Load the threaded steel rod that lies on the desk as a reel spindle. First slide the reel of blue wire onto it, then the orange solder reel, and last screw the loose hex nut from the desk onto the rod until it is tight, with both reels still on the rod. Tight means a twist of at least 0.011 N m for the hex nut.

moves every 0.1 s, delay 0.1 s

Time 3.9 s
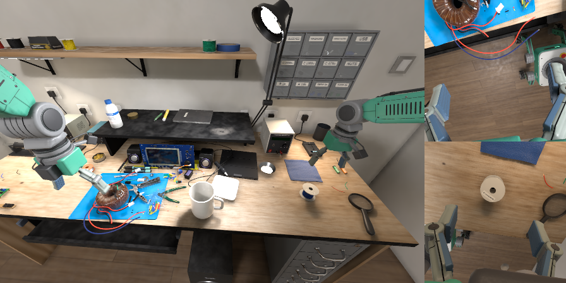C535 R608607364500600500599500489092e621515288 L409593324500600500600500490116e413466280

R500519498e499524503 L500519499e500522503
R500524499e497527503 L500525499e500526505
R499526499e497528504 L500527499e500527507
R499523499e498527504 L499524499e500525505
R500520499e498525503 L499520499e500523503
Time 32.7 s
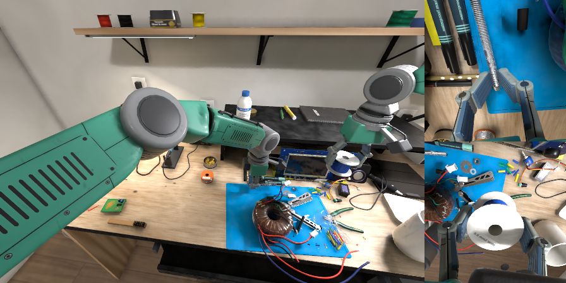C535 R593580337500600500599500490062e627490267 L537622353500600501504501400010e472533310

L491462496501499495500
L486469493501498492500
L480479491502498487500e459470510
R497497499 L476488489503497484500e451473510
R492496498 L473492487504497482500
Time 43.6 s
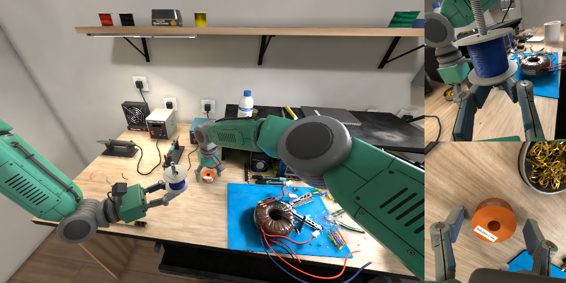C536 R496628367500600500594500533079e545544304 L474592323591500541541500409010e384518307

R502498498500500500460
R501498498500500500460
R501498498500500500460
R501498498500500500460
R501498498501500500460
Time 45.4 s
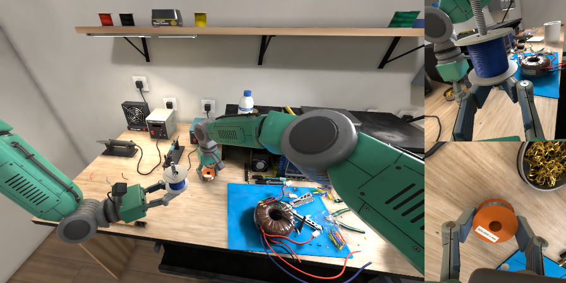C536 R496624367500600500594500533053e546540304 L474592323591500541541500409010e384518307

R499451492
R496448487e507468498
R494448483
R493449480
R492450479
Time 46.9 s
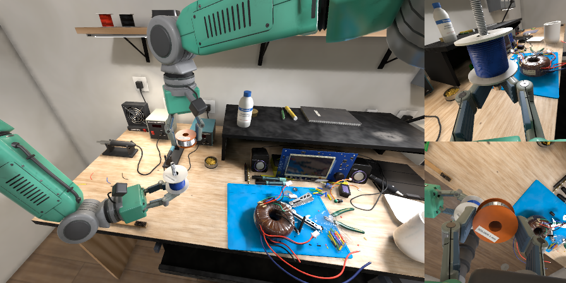C535 R482560337500600501594500533053e552490290 L474592323591500541541500409010e384518307

R487501469
R492500480
R498498490
hold
R501498499
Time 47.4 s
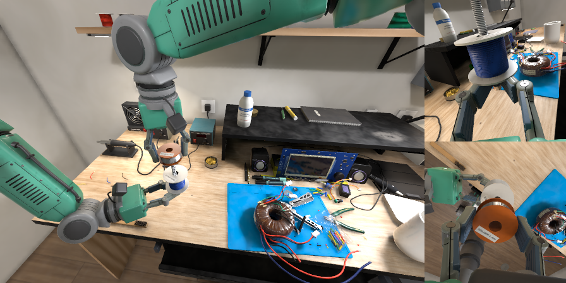C535 R475560324500600500594500533053e550486286 L474592324591500541541500409010e385518307

hold
hold
R501500499
R501502500
R501506501
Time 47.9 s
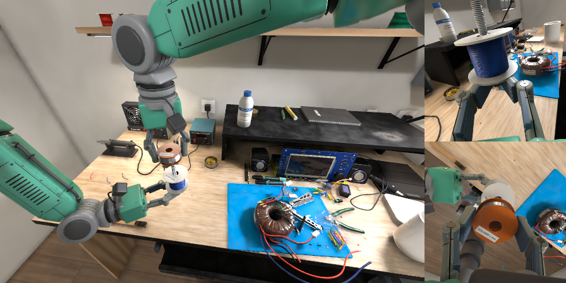C535 R475560324500600500594500533053e550486286 L474592324591500541541500409010e385518307

R501509501
R501515500
R502519499
R502521499
R502520499e498513509
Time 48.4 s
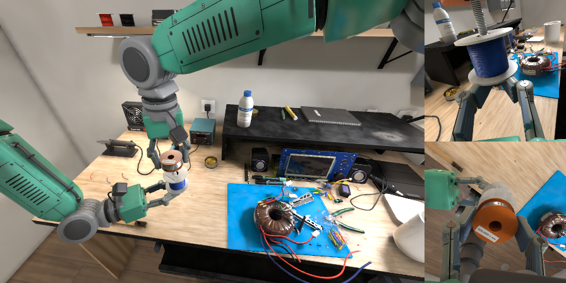C535 R475567325500600500594500533053e549489288 L474592324591500541541500409010e384518307

R501514499e498511508
R501506499e498507504
R501501498e497504502
Re498504502
R501498499
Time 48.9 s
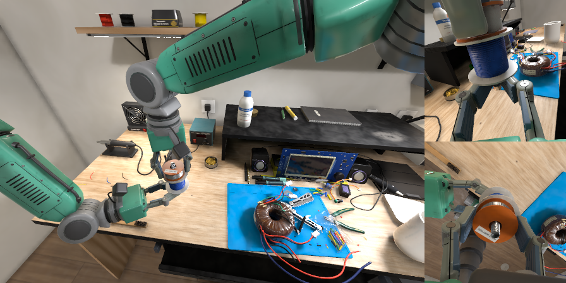C535 R475574325500600500594500533053e549492290 L474592324591500541541500409010e385518307

hold
hold
hold
R501498499500500500519
hold
R501499498
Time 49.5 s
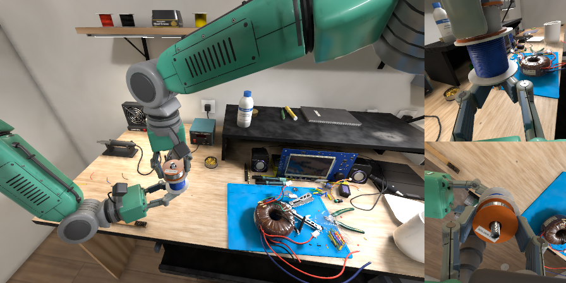C535 R475574325500600500594500533053e549492290 L474592324591500541541500409010e385518308

hold
hold
hold
hold
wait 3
R501492499
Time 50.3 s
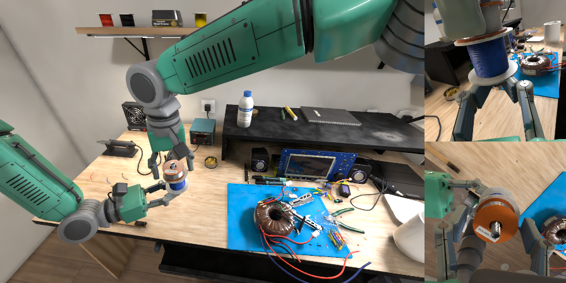C535 R475575324500600500594500533072e549492290 L474592324591500541541500409010e385518307

R502484499
R504474499500501500500
R509469500500502500460
R519472503500504500460
R531479506500506500460
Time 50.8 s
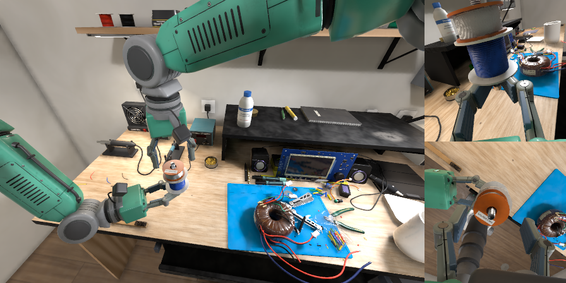C535 R478564325500600500595500531072e551488288 L474592324591500541541500409010e385518307

R543489509500509500500
R551497511500511500460e537494502
R553505512500512500500e538498503
R552510512500511500500e534501502
R549516511500510500500e530503502
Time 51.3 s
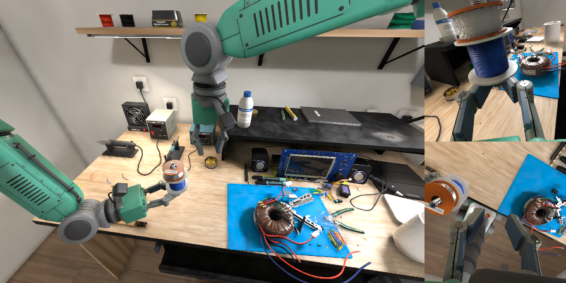C535 R501563331499600500599501514032e568483287 L474593324591500541541500409010e384518308

R547521510500510500500e527506504
R545526510500509499500e525509505
R545528510500509499500
R545529511500509500500
R545529510500509500500
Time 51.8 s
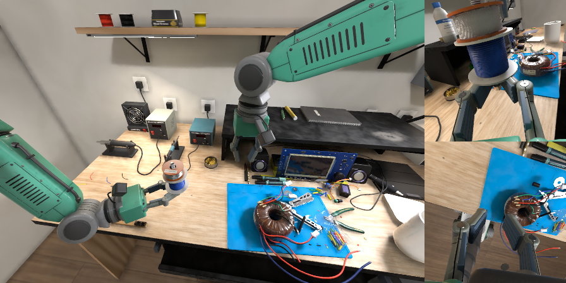C535 R524575337500600500600500497025e583485287 L474592324591500541541500409010e384518307

R545529510500508500500
R544529510500508500500e522516506
R544529511500509500500e522518506
R545529511501509499500e521519506
R545529510501509499500
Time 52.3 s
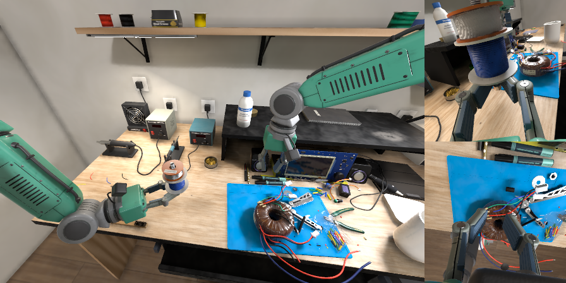C535 R547592343499600499598501481025e595492289 L474592324591500541541500409010e384518307

R544528510501508500500
R544529510500508500500
R544529510500509500500
R542527510500509500500e517523504
R537523508501507500500e516523504
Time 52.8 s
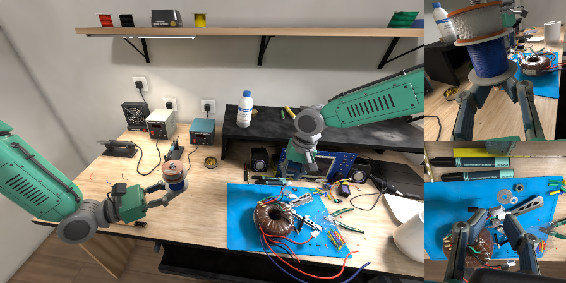C535 R570608349499600500594501466025e606501291 L473592323591500541541500409010e384518307

R527517506501505499500
R517510503501503499500
R508504501
R503499500500501500500
hold
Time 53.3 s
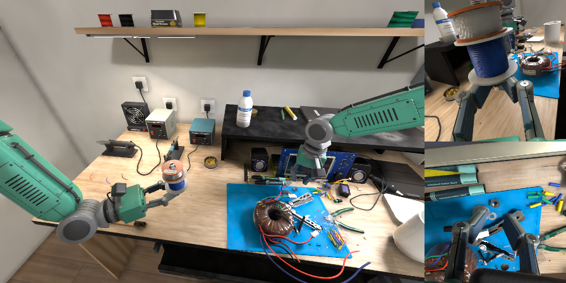C535 R580615352500600500592500460025e611508292 L473592323591500541541500409010e383518307

hold
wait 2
R499499499
R498499499
hold
hold
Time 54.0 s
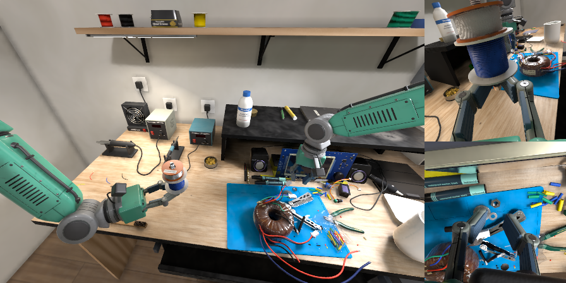C535 R580615352500600500591500460025e610508292 L473592323591500541541500409010e383518307

hold
R501503499
R501508498501502500500
R501515497501503500500
R501519496500504500500
R501520497
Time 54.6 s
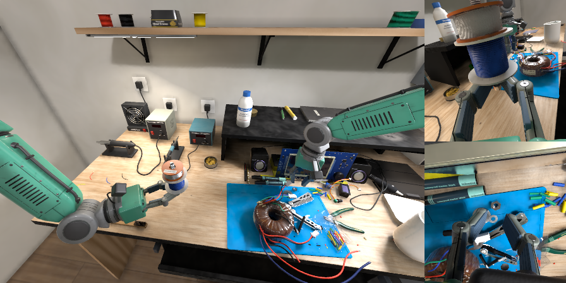C535 R580618352500600501590500457025e610509293 L473592323591500541541500409010e383518307

R500518499
R500514499e499515506
R500510499
R501506498
R500503499
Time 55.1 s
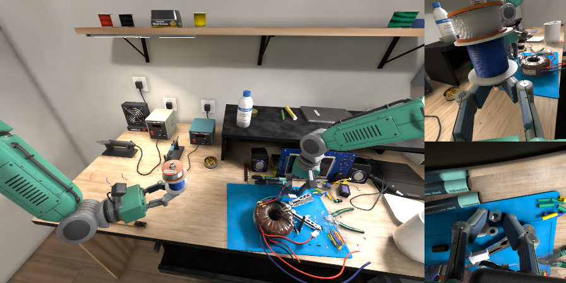C535 R580628351500600500590500455025e609515296 L473592323591500541541500409010e383518307

hold
R500500499500501500475
hold
hold
hold
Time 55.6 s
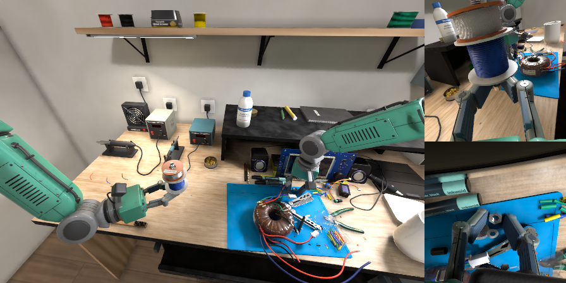C535 R580628352500600500589500455024e608516296 L473592324591500541541500409010e383518307

hold
hold
hold
hold
hold
R501496498
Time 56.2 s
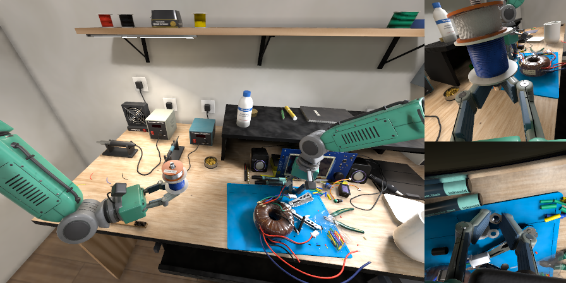C535 R580628352500600500589500455016e608515296 L473592324591500541541500409010e384518307

R501490498
R501478499
R499466498500498500500
R494459496500493500500e505480489
R487457493500486500500e504480489
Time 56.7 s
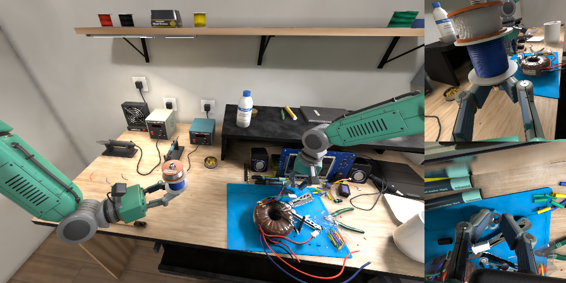C535 R580621351500600500590500455016e609510293 L473592323591500541541500409010e383518307

R479460489500477500500e501482491
R471464486500468500500e498485493
R466468484499463500500e496489496
R464468484499461500500e494490497
R464469484500460500500e494491498
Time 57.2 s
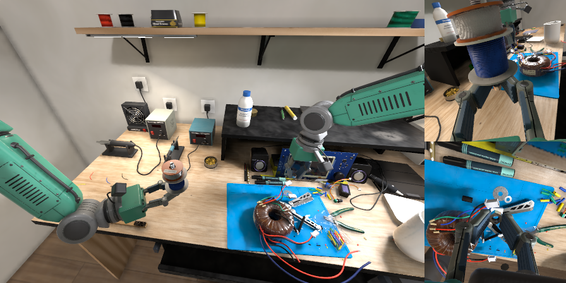C535 R568601346500600500600500499016e610500288 L473592324591500541541500409010e383518307

R463469483500460500500e493492499
R463469483500460500500e492493500
R464469483500460500500e491494501
R464470483499460500500e490496502
R464471485499460500500e488498504
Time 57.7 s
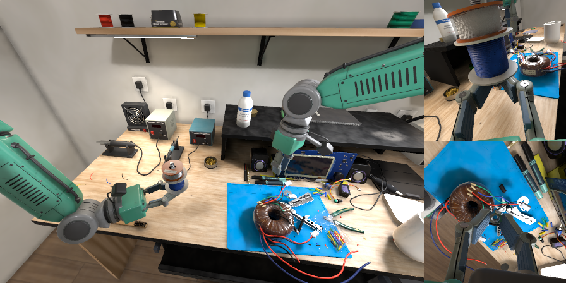C535 R548586338500600501575499566016e606494287 L473593324591500541541500409010e384518307

R464474488499460500500e486500506
R465477491500460501500e484502508
R465480493500460501500e482504510
R466481494500460500500e480506511
R466482495500460500500e478507512
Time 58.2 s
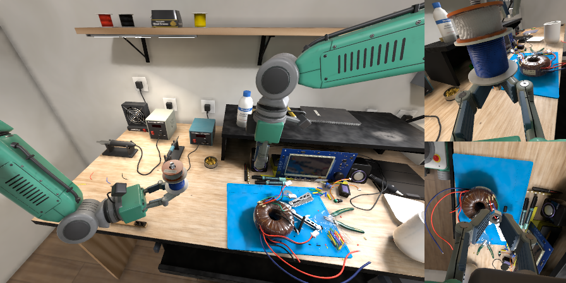C535 R529573332500600500512500599016e598493289 L473592324591500541541500409010e384518307

R466483496500460500500e477507511
R466482496500460501500e476507511
R466482496500460501500e475507510
R466482496500460501500e473508510
R466483496501460500500e472508509
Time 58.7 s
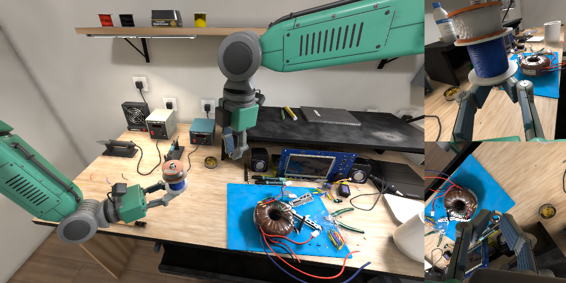C535 R511564331500600499442501582016e587496294 L474592324591500541541500409010e384518307

R466485495501459500500e471509508
R467489493500460501500e472510507
R469494492500460501500e473511507
R471498492500460500500e473513507
R471500491500459500500e473513506
